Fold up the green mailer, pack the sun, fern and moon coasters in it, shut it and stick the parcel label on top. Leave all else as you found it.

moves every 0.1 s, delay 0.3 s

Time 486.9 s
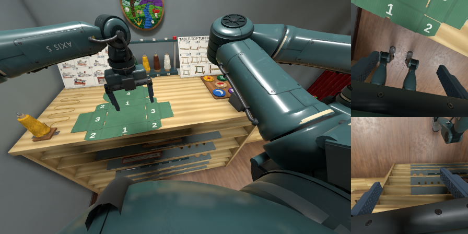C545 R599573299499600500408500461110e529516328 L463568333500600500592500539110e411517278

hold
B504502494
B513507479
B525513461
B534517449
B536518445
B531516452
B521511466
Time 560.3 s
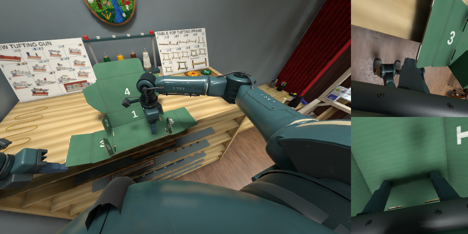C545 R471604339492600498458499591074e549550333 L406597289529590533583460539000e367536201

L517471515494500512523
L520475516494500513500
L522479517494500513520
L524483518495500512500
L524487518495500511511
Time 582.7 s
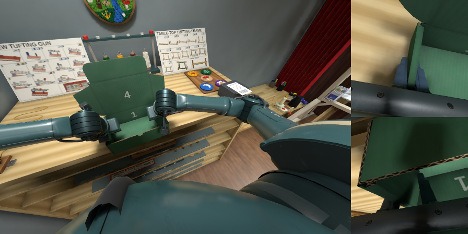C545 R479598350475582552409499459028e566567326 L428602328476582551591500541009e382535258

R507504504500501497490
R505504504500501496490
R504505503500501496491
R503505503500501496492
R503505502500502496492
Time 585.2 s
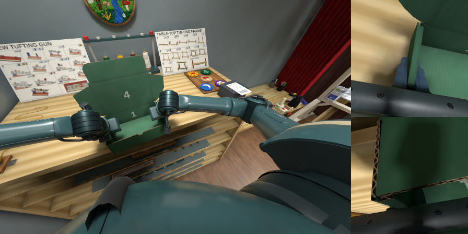C545 R479600353474581553410500455010e568567326 L427602329476582551590500543009e382535259

R501501509 L503498507501503500500
R506500519499503500500 L508498519501504500500
R512500526 L513498527
R514500528500503500500 L515498529501504500500
R513500528500504500500 L514498529502504499500
R512500528 L514498529502505499500
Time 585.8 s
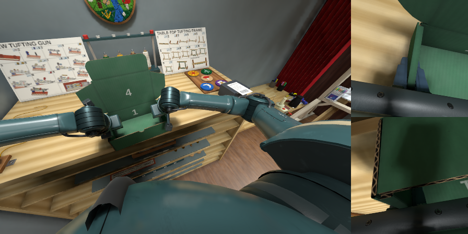C545 R482600357475582552410500456009e570565326 L430602334476583551591501541009e386534262

R513500528500504500500 L514498529
R514500528500504500500 L515498529501505500500
R512500526 L513498526
R510500522500503500500 L511499521
R507500515500503500500 L508499514502503499500
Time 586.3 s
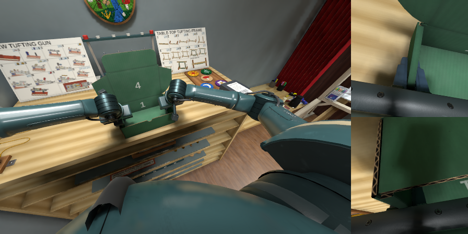C545 R489600372476582553409500459009e575563325 L436602351478583552592501538009e395536271

hold
R501500504 L503498502
hold
hold
R500500500500500500500 L500500500500500500500
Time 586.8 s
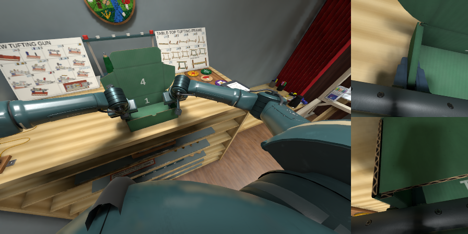C545 R492600377477582553408500460009e576562325 L438602355478582552593501537009e400537275

hold
hold
hold
R500500500500501500526 L500500500501501500526
hold
hold
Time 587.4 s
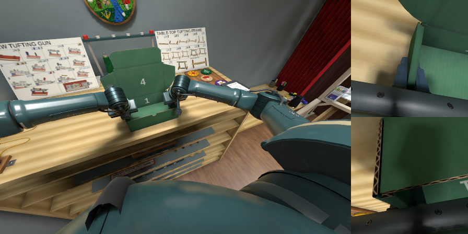C545 R492600376477582553409500459009e576562325 L438602355478583552592501538009e400537275

hold
hold
hold
R500498501 L500498500
R500493502500501500500 L501492500501502500500
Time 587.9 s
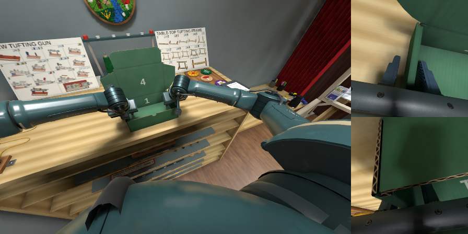C545 R492600376477582553408500460035e575562325 L438602355478582552593501537035e400537275

R500482501498502500500 L503479499500502499500
R501464496493501498500 L502462496497501498500
R502452489490500496500 L499452491494500498500
R503453478488499495500 L489451485493499497500
R505464466488499495540 L477458481493498497500
R506476455488499495540 L465468478493498497500
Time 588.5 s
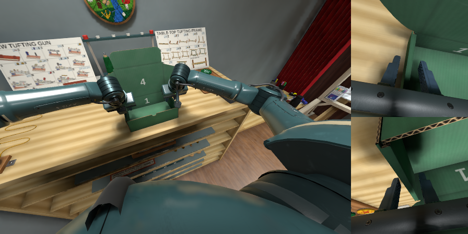C545 R492586375481586546408500462035e573556328 L439588354481585549593500536035e398529273

R508486449488499495540 L458476476492499497500
R508491447487499494540e503483502 L454481475492499497500
R508493450488500495540e507476501 L457483476493498497500
R507495459490500496538e507476500 L465486480494498498500
R506497471493500497500e504484500 L476490487496499499500
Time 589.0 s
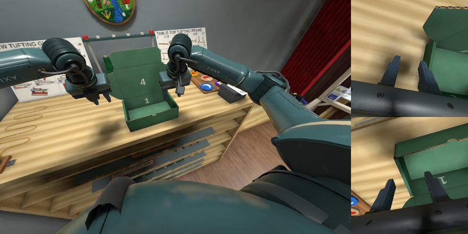C545 R496574352488596526408500460065e572547330 L420571342485592537592500538035e386521260

R503500486e502492500 L489496494
Re501497500 L497499499
R500500499
hold
L500501500
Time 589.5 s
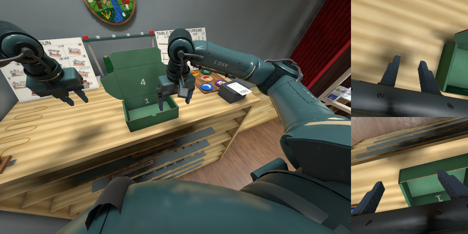C545 R498573339493598517408500460103e574540330 L410567336487594532592500540035e381520253

B500497503
B500494506
B499490510
B499486513
B499483517
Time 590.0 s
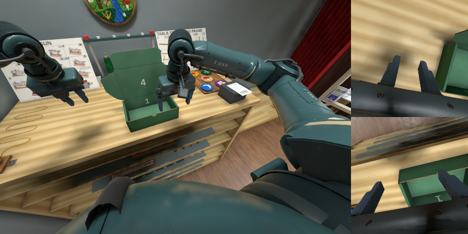C545 R498573339493598516408500460103e574540330 L410567336486594532592500540035e381520253

B499480520
B499477523
B499473525
B498470528
B498468531
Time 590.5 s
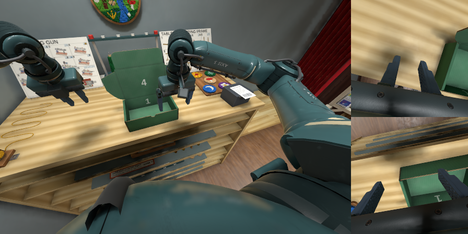C545 R498573339493598516408500460103e574540330 L410567336486594532592500540035e381520253

R500500500 B499467533
B499465535
B499463536
B498461537
B498461538
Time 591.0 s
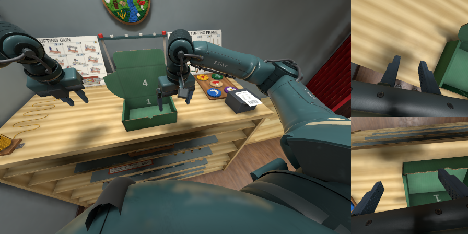C545 R498573339493598516408500460103e574540330 L410567336486594532592500540035e381520253

B499460539
B499460539
B499460539
B498461539
B498462538
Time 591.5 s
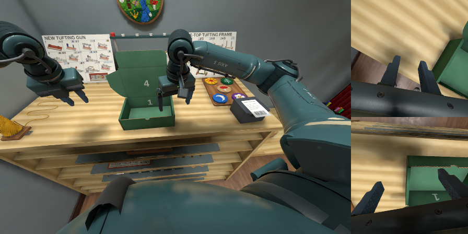C545 R498573339493598516408500460103e574540330 L410567336486594532592500540035e381520253

B499463536
B499465534
B499466533
B498468531
B499471529
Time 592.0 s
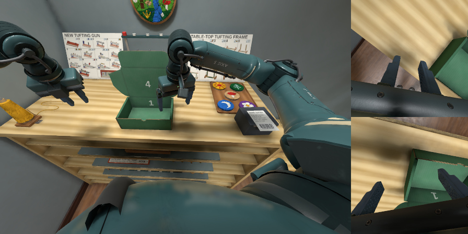C545 R498573339493598516408500460103e574540330 L410567336486594532592500540035e381520253

B499474526
B499477523
B498479520
B499483517
B499486513
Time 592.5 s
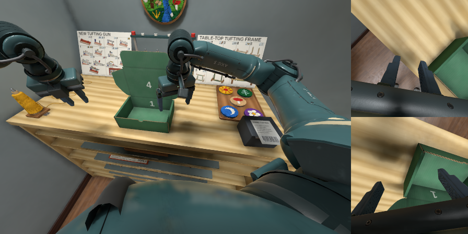C545 R498573339493598516408500460103e574540330 L410567336486594532592500540035e381520253

B500490510
B500493506
hold
hold
hold
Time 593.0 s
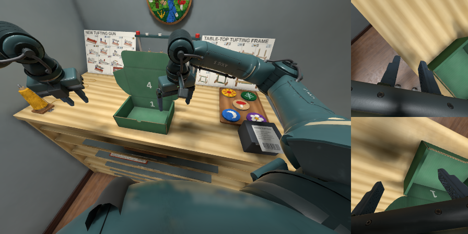C545 R498573339493598516408500460103e574540330 L410567336486594532592500540035e381520253

hold
hold
R523505498501509500500
R546510497501517499500
R558509503501521499500
R556505513501521499500
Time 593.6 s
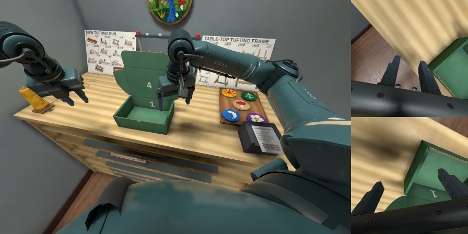C545 R499573339493598516408500461103e577541329 L410567336486594531592500540035e381520253

R554502521501521499500
R552501525501521499500
R549501530501521499500
R546501535501521499500
R541501541502521499500
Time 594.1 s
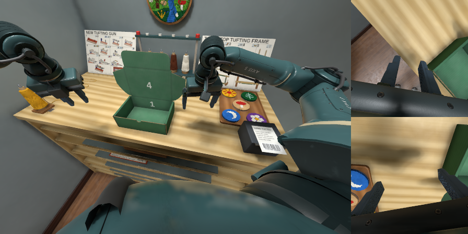C545 R528577344501598520400501498103e600541315 L410567336486594532592500540035e381520253

R537502545502521499500
R535503546501521499500
R533503547501521499500
R533503547502521499500
R533503547502521499500
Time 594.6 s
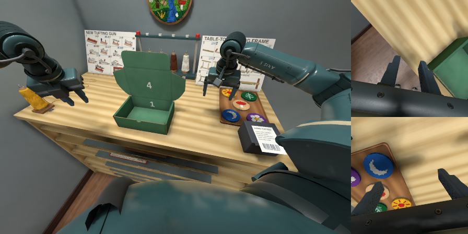C545 R550577365509598520407502536103e604541312 L410567336486594532592500540035e381520253

R533503547502521499500e483497514
R533504548502521499500
R533508546502521499500
R533515540502520499500
R527521526502516499500
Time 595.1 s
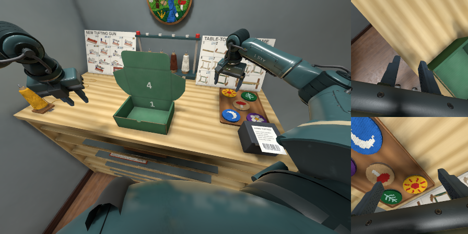C545 R568579390517597516428501569103e595540319 L410567336486594532592500540035e381520253

R519522513502512499500
R509515504501507499500
R502506501
hold
hold
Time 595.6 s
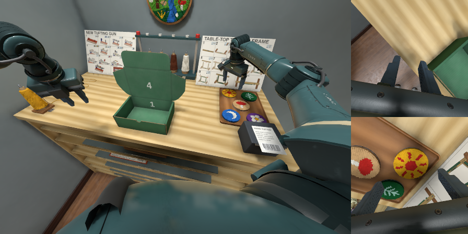C545 R583588404522597512452500587103e586542325 L410567336486594532592500540035e381520253

hold
hold
R500499500
hold
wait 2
R501514502
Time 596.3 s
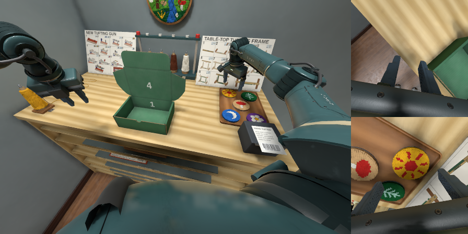C545 R583588404523597512452500588103e586542325 L410567336486594531592500540035e381520253

R503529503
R503537503
R502534502
R500521501
hold
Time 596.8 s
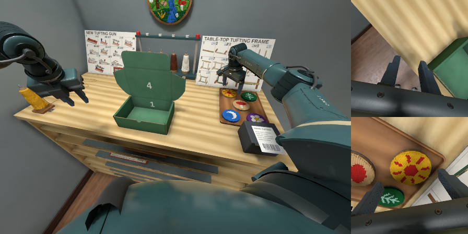C545 R584598405523597512452500588103e585546325 L410567336486594531592500540035e381520253

hold
R501505500499500500477
hold
hold
hold
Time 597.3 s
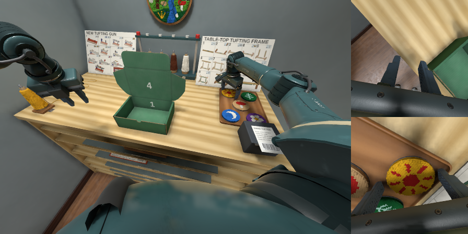C545 R583602406522597514452498588097e585548325 L410567336486594532592500540035e381521253

R500499499
R500491500
R500480500
R500468500500500500490
R500464500
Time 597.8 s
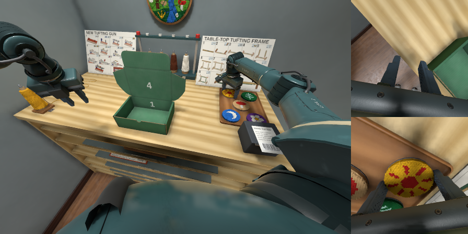C545 R584602406523597512452500588086e585547325 L410567336486594531592500540035e381520253

R499475501
hold
R500500500
hold
hold
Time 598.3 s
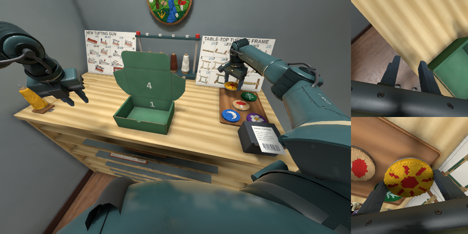C545 R584589406523597512452500588086e585542325 L410567336486594532592500540035e381520253

hold
R493479490500499500500
R485461478500498500500
R475465464500496500500
R466484455499494500500
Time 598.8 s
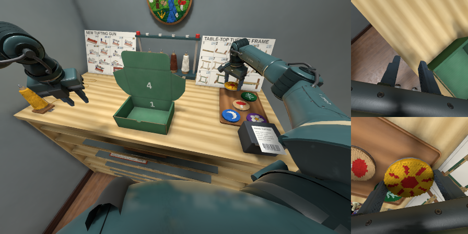C545 R583587404523597512452500588086e587541324 L410567336486594531592500540035e381520253

R461496451499493500500
R460498450499493500500
R460499450499493500500
R459499450499493501500
R459499450499493501500
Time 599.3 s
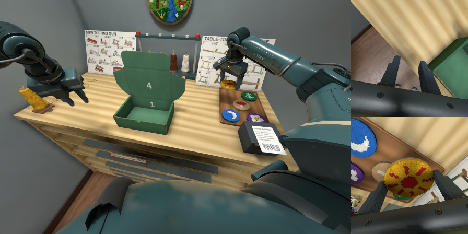C545 R566577382522596516443500582086e599540316 L410567336486594531592500540035e381520253

R459498450499493500500
R456499452499493500500
R453499455499493500500e484492514
R449500461499493500500e476483520
R445499467499493501500e467475523 Le500501500
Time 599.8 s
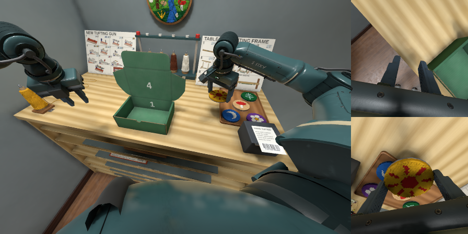C545 R544577356519596518433500574086e600541316 L410567336486594531592500540035e381520253

R441500472499493501500e458470524
R440500478500494500500e450476524
R438500489500494500500e443483522
R437500499499493501500e441485517
R437500508500495501500e441487512
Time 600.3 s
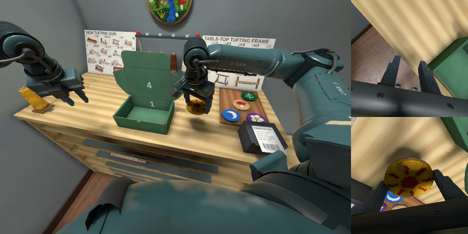C545 R515576339517596520424500565086e580529327 L410567336486594531592500540035e381520253

R437500513
R437501515
R439503515
R445514514
R454529512
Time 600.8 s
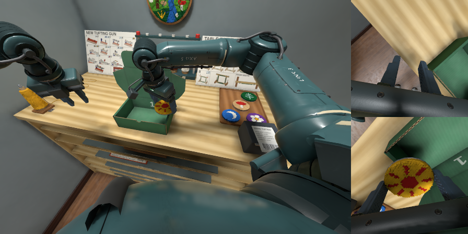C545 R482577343516597520420501560086e548525333 L410567336486594531592500540035e381521253

R472546508
R489556503
R499547501
R501530500
R500517501
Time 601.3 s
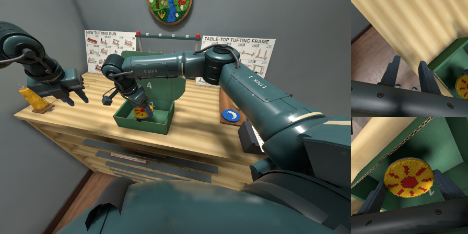C545 R463594348516596521420500560086e528534331 L410567336486594531592500540035e381521253

R500511500500500500517
R500505500
hold
hold
hold
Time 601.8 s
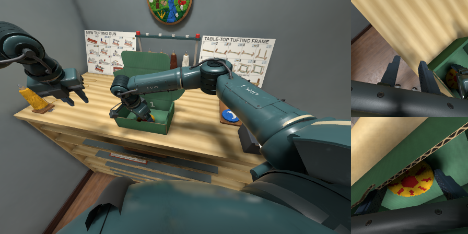C545 R463604348516597521420500560101e528539331 L410567336486594531592500540035e381521253

hold
R500474501
R502449500
R509438498
R520446495
R537463492
